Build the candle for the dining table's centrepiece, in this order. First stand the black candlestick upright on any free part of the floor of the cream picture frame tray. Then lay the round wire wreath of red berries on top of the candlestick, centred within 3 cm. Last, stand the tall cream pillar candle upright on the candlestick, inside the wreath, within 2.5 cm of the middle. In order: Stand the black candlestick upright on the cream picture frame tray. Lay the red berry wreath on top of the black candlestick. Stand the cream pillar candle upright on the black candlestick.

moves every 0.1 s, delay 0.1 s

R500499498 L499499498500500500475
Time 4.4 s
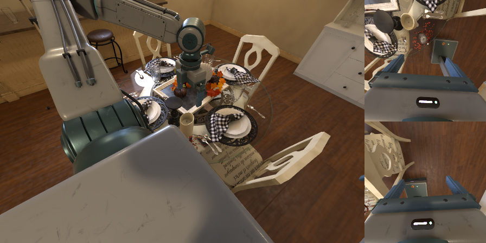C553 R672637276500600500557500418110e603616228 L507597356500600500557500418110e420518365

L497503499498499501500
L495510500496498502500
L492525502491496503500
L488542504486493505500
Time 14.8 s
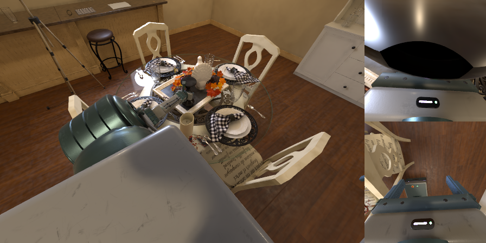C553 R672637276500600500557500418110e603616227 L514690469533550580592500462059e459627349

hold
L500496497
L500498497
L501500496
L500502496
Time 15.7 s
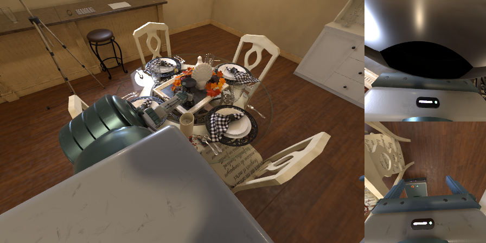C553 R672637276500600500557500418110e603616227 L514692469533550580592500462059e461628349

L500502497
hold
L499500497500499500500
L500496497500500500500
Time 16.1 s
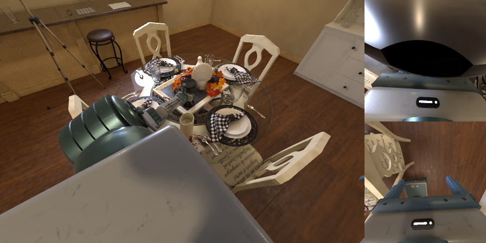C553 R672637276500600500557500418110e603616228 L515694469533550580592500462059e463627350

hold
L500496497500500500500
hold
hold
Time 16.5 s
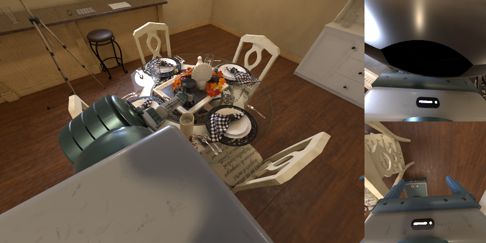C553 R672637276500600500557500418110e603616228 L515694469533550580592500462059e463628349

hold
L499497498500500500517
hold
hold
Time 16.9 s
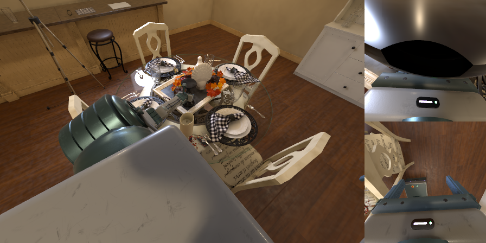C553 R672637276500600500557500418110e603616228 L515694469533550580593500462059e463628349

hold
L500498497
hold
hold
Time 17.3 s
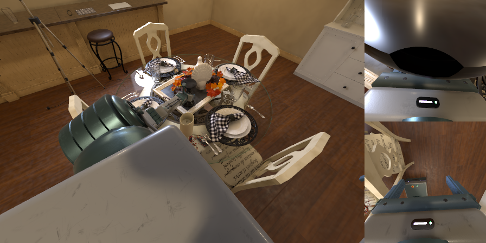C553 R672637276500600500557500418110e603616228 L515693470533550580593500462076e463627350

hold
hold
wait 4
L499496495
L498494492
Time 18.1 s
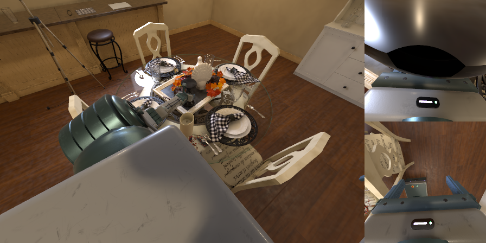C553 R672637276500600500557500418110e603616228 L515693469533550580593500462076e463628350

L495490485
L492485478
L488479468
L484474460
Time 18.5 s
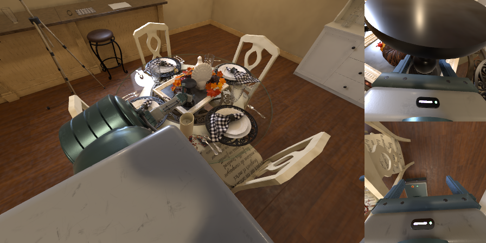C553 R672637276500600500557500418110e603616228 L513691465533550580593500462076e457629347

L482468452
L482465445500502502460
L485462441499506505460
L490462439498510508460
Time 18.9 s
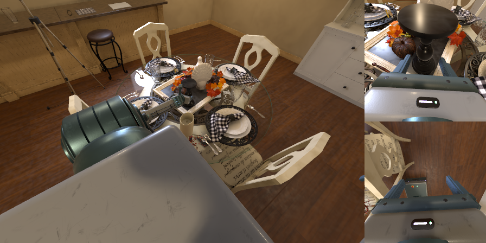C553 R672637276500600500557500418110e603616228 L508683453532550580593501462076e436628341

L495465438497514511464
L497470438496516514500
L498475439495518516500
L498480441495519517500
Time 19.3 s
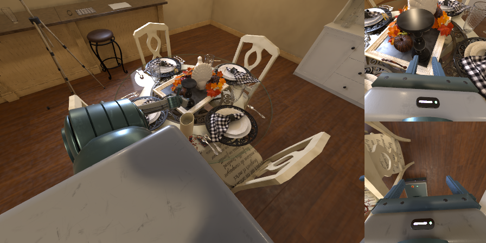C553 R672637276500600500557500418110e603616228 L506671432537557574586510449034e416617340

L498485444494519517500
L498488446494519517500
L497491447494519517500
L497493448495519518500
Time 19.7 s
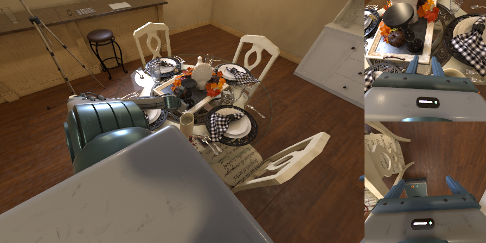C553 R672637276500600500557500418110e603616228 L505667415539568562571521433034e406602344

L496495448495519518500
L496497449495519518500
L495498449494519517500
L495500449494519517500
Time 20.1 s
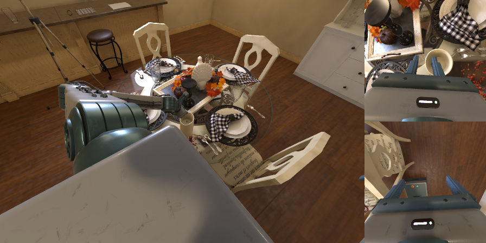C553 R672637276500600500557500418110e603616228 L504666399537578551551529419034e402591348

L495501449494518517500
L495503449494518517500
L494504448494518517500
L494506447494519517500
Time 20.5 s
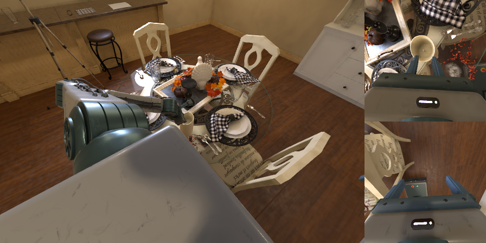C553 R672637276500600500557500418110e603616228 L502667383530587539528531409034e401589349

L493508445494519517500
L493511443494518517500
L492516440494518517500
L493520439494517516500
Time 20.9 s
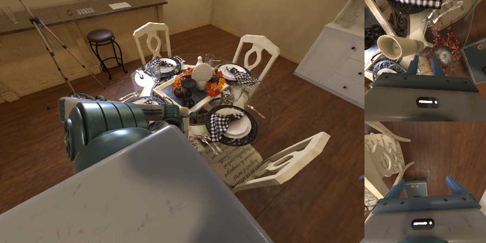C553 R672637276500600500557500418110e603616228 L500670366520594528504528404034e401600340

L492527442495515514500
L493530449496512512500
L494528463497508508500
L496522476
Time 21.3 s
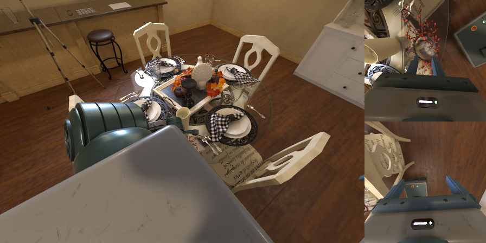C553 R672637276500600500557500418110e603616228 L498679349510597521484522404034e404621319

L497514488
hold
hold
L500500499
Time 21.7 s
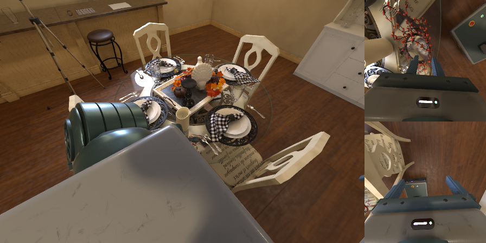C553 R672637276500600500557500418110e603616229 L497683345508598519481520404034e406628308

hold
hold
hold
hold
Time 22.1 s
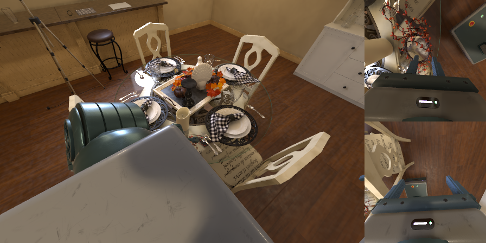C552 R672637276500600500557500418110e603616229 L497684345508598519481520404034e406628307

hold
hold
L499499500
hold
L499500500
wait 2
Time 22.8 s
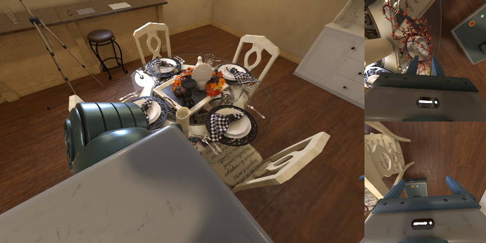C553 R672637276500600500557500418110e603616229 L497684345508598519481521404034e406628308

hold
L499503499498500501500
L498508498495500503500
L497517497490500505500
L497524495486500507500
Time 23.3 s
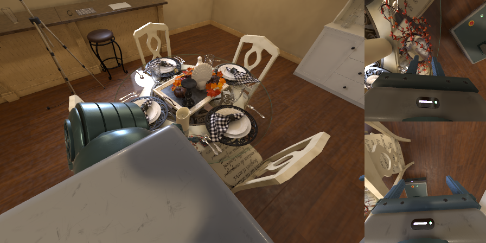C552 R672637276500600500557500418110e603616229 L497685345507598518481519404034e407628308

L497529495485500507500
L498530495487500506500
L498528496
L498524498496500502500
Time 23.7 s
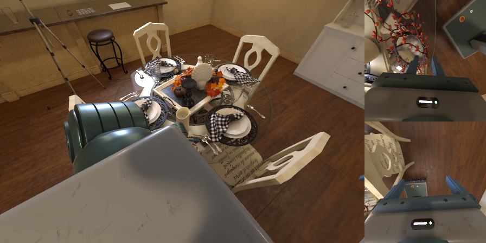C553 R672637276500600500557500418110e603616228 L496692344500600505480505402034e412632308

L499518498
L499512499
L500506499
hold
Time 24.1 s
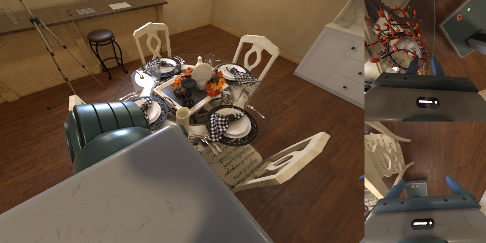C553 R672637276500600500557500418110e603616229 L496700344498600499480499402034e415635306

hold
L500499499500500500465
hold
hold
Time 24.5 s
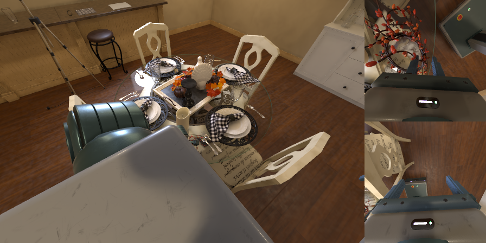C553 R672637276500600500557500418110e603616228 L496701344498600499480499402034e416636305

hold
hold
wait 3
L500493499
L502486499
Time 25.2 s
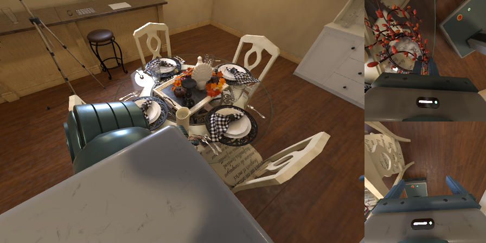C553 R672637276500600500557500418110e603616229 L496701344498600499480499402016e416636305

L505472499
L509458499
L512445501
L514437504501499500500
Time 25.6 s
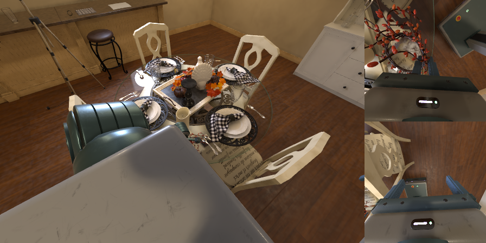C553 R672637276500600500557500418110e603616229 L498693344498600499480499402016e415634308

L514435514
L514436524502498500500
L513442537503497500500
L512449547503496500500
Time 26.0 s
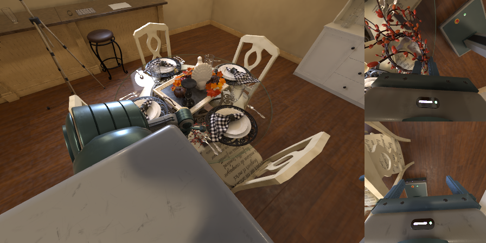C552 R672637276500600500557500418110e603616229 L502673349498600501482500402016e416630321

L510456556504496500500
L509461561504495500500
L508466564505495500500
L508469566505495500500
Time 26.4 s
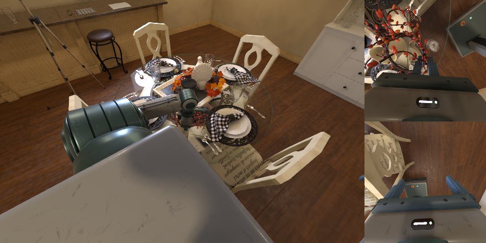C553 R672637276500600500557500418110e603616228 L505661363498600504486503401016e420619340

L507473568505495500500
L506475569506495501500
L505478570506495501500
L505480571506495501500
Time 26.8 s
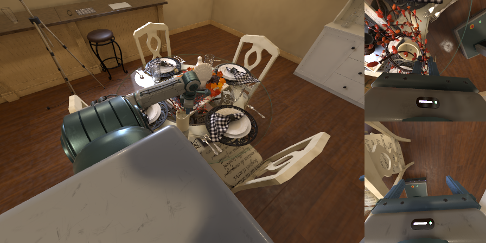C553 R672637276500600500557500418110e603616228 L508651388497600509492509401016e425612351

L505483571505495501500
L505485571505495501500
L504488572505495501500
L504490572505496501500
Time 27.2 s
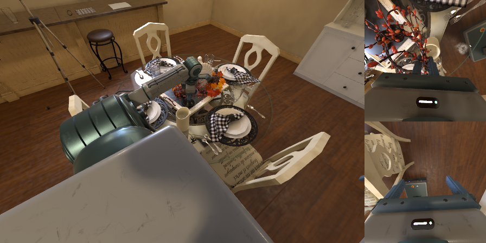C553 R672637276500600500557500418110e603616228 L510646411495599513497513401016e435612357

L504493572505496501500
L504495571505496501500
L504500569505496501500
L503506563
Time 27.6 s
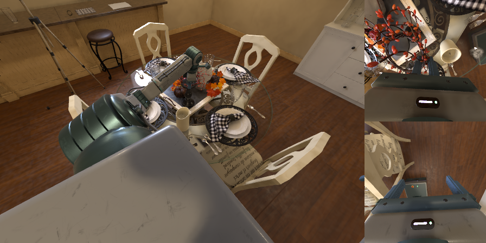C553 R672637276500600500557500418110e603616228 L511645434494598517502517401016e450612362

L502515549504498501500
L502523534
L501527518
L500528507
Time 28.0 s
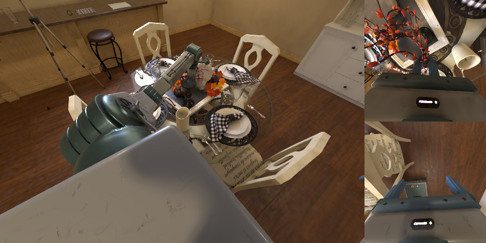C553 R672637276500600500557500418110e603616228 L512650450493598519504520402016e463610365

L500524501
L500519498
L500511498
hold
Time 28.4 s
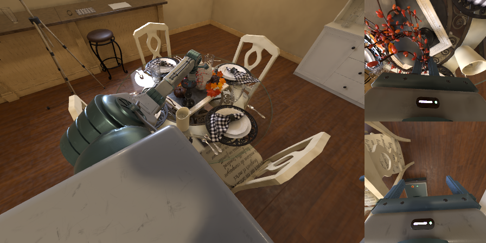C553 R672637276500600500557500418110e603616228 L512657451493598520504521402016e467612364

hold
hold
hold
hold
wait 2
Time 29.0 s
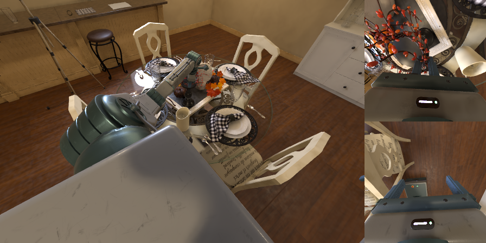C553 R672637276500600500557500418110e603616228 L512658451493598520504521402016e467612364

L500497498
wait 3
L499498498
L498500498
L498502498
L498504498
L499505499
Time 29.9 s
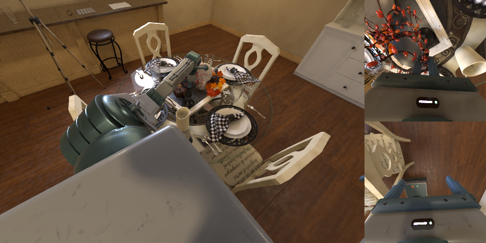C553 R672637276500600500557500418110e603616228 L512659451493598520504521402016e466612364

L499505499
L500505499
L500505498
L500505498
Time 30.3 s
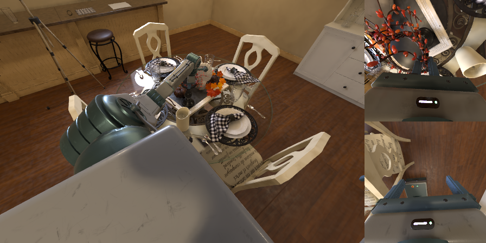C553 R672637276500600500557500418110e603616228 L512661451493598520504521402016e467613363

L499503498
hold
hold
hold
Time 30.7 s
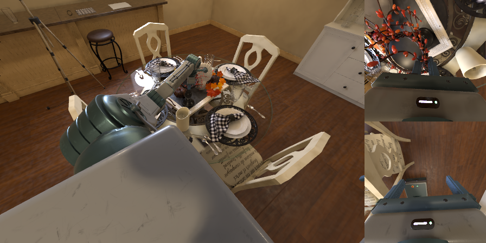C553 R672637276500600500557500418110e603616228 L512663451493598521504521402016e467613363

L500499498500500501512
hold
L500498498
hold
hold
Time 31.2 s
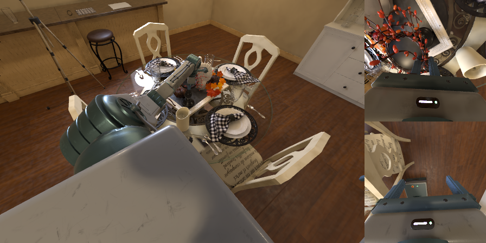C553 R672637276500600500557500418110e603616228 L512663451492598520504521402028e467613363

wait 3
L500495498
L500490497
L501481495
L501471493
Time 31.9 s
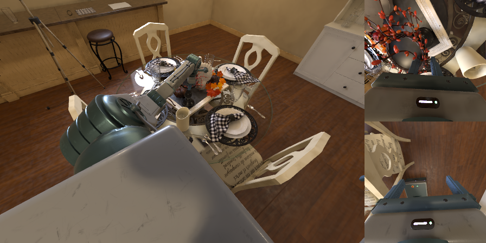C553 R672637276500600500557500418110e603616228 L512662451492598520504521402028e467613363

L502459490500499499500
L502451486
L500451478500496498500
L496459469500493496540
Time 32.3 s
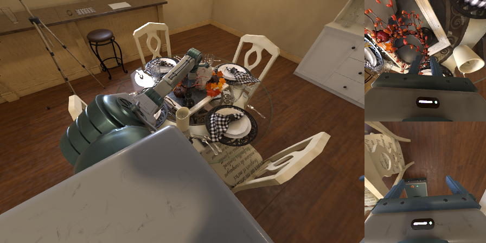C553 R672637276500600500557500418110e603616228 L513652449492598521505521402028e464612364

L490476461501488493540
L486493455501484490540
L484506453501481489540
L484512454500480487540
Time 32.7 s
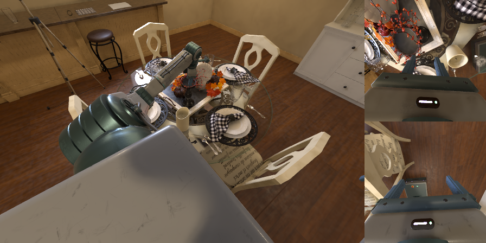C553 R672637276500600500557500418110e603616228 L511642440495598521513522403048e451610364

L485515456500479487532
L486516458500479486500
L487517459500478486500
L487517461500478486500
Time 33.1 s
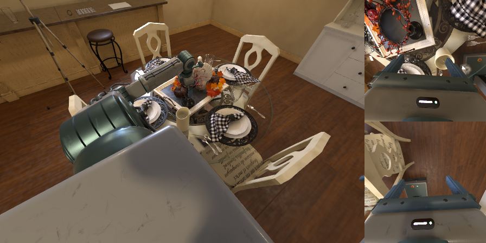C553 R672637276500600500557500418110e603616228 L506647425504597523539519410110e431605360

L487518461500478487500
L487518462500479487500
L487520463500480487500
L488522463500481487500
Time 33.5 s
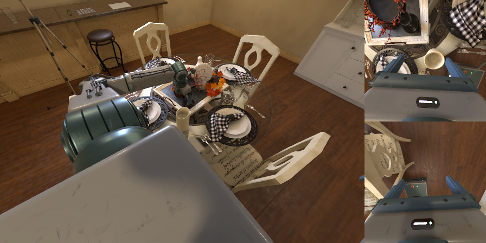C553 R672637276500600500557500418110e603616228 L502652414512596526562513423110e415591359

L489526465500482488500
L490527468500484490500
L493525476500487492500
L495519483500491494500
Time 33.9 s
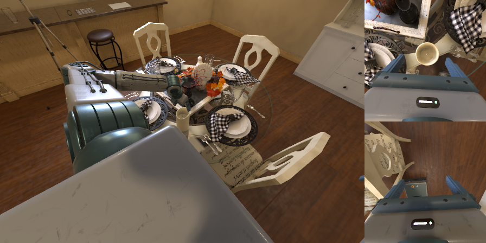C553 R672637276500600500557500418110e603616228 L499661404518594530577505437110e408579359

L497512491
hold
hold
L499499498500499500500
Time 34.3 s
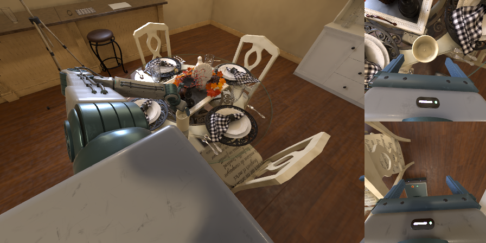C553 R672637276500600500557500418110e603616228 L498666400521593531582500443110e406582356

hold
hold
hold
L500504501
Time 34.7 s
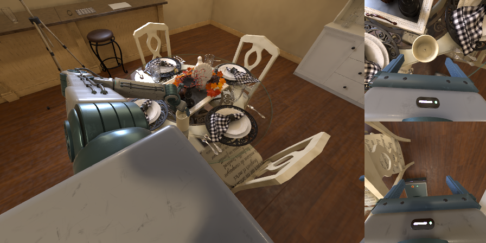C553 R672637276500600500557500418110e603616228 L498666400521593531583500444110e406583356

L502512504
L504525508
L507535511
L509542512
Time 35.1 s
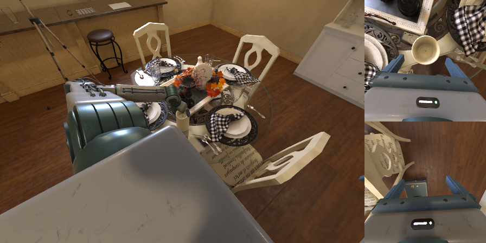C553 R672637276500600500557500418110e603616228 L498671402521593531583500444110e406591352

L510542512
L509537510
L507529508
L505521505
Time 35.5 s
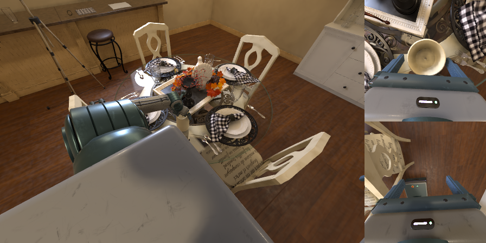C553 R672637276500600500557500418110e603616228 L501684406521593531583500444110e413612343

L503513504
hold
L500502500
hold
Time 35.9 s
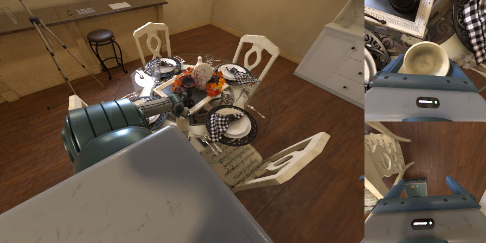C553 R672637276500600500557500418110e603616228 L502689407521593531583500444110e418618340

L499499499500500500460
L500498499500500500460
L500498499500500500460
hold
hold
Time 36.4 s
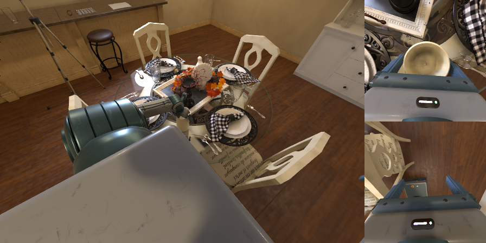C553 R672637276500600500557500418110e603616228 L502689407521593531583500444110e418619340

L499498498500500500460
L499498499500500500490
L499498499500500500490
L499498499500500500490
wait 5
